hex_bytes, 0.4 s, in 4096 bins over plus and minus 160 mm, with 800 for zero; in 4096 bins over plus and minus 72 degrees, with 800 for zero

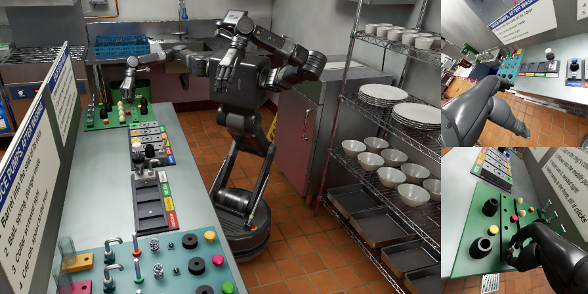R -521 757 1856, 0 100 -1, -18 0 -98, 22, tips 16 28 125, 23 65 125, 6 65 125, -10 40 66, -22 39 59. L 27 430 1228, 0 100 0, 50 0 86, 96, tips 15 12 123, 21 -106 124, 4 -106 125, -13 -107 122, -28 -104 102. Base. Camera 1705, 1 50 87, 100 -2 0

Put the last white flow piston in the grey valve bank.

8017F882E800800800D327F68398008007D58008007D9800800800800800800800800800800800800800000800800800800800800800800800800800800800800800800800800
